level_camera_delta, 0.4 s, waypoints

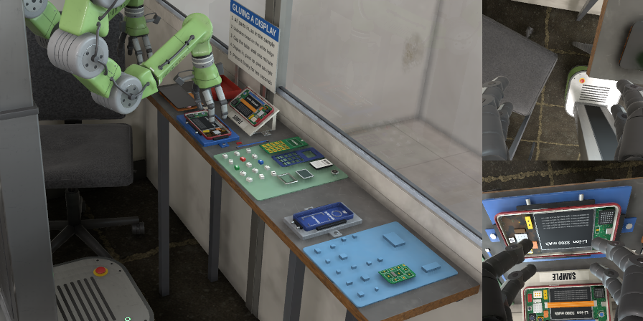R -41 906 1876, 17 98 7, -42 1 91, 71, tips 19 -44 146, 18 44 147, -18 44 146, -18 -44 146. L -294 883 2172, 0 100 0, 57 0 -82, 126, tips 18 74 147, 18 -74 147, -18 -74 147, -18 74 147. Base. Camera 961, 2 49 87, 100 -5 0

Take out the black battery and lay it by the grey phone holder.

R495508504501494501501t500500500i500500500m500501500r500499500 L500500500 B500500500
